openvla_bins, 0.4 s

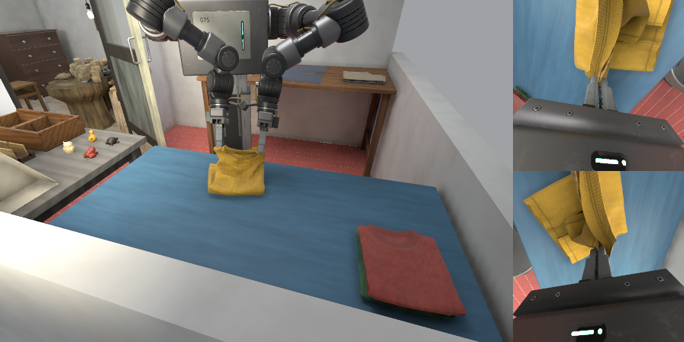R -125 -86 893, -2 99 14, -4 14 -99, 2. L 16 -73 885, -14 98 14, 4 -14 99, 5. Base. Camera 527, -1 -84 -54

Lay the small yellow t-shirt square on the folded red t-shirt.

106 140 136 115 111 95 3 107 127 146 114 108 112 4 128 128 128
